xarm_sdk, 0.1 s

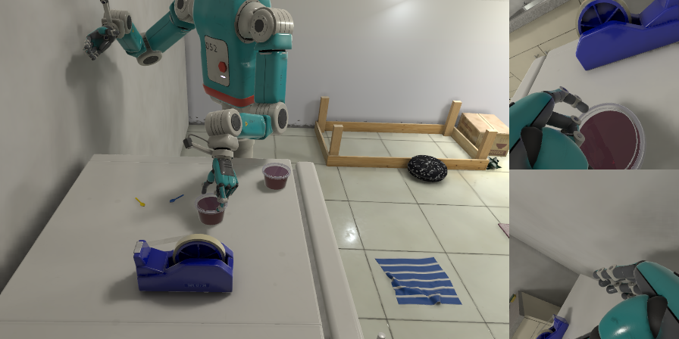R 354 -89 1129, 25 97 7, 91 -20 -37, 63, tips 10 -8 81, 14 69 82, 3 70 83, -8 70 80, -19 69 68. L 373 308 891, 39 -14 -91, -27 -96 3, 38, tips 11 1 74, 11 -64 73, 4 -29 44, -6 -28 39, -14 -26 35. Camera 790 805 1371, -63 -57 -53, -69 72 4
right.set_servo_cartesian([353.6, -89.3, 1129.3, -79.1, -67.9, -24.4])
right.set_gripper_position(850)
right.move_thumb(9.8, -7.6, 81.3)
right.move_index(13.9, 69.4, 82.1)
right.move_middle(2.6, 69.8, 82.7)
right.move_ring(-8.3, 70.1, 80.3)
right.move_little(-18.6, 68.6, 67.6)
left.set_servo_cartesian([372.9, 308.3, 891.0, 178.2, -24.3, -15.0])
left.set_gripper_position(511)
left.move_thumb(11.1, 1.4, 74.3)
left.move_index(10.8, -64.5, 73.0)
left.move_middle(4.4, -28.7, 44.1)
left.move_ring(-6.4, -27.7, 39.1)
left.move_little(-13.9, -26.4, 35.4)

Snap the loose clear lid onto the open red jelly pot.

right.set_servo_cartesian([352.9, -90.5, 1129.3, -79.1, -67.9, -24.4])
left.set_servo_cartesian([372.4, 307.1, 883.2, 178.0, -24.1, -14.8])
left.set_gripper_position(312)
left.move_thumb(10.4, -5.9, 74.1)
left.move_index(10.3, -54.6, 73.4)
left.move_middle(4.4, -28.7, 44.0)
left.move_ring(-6.6, -27.1, 38.8)
left.move_little(-13.6, -26.4, 35.3)
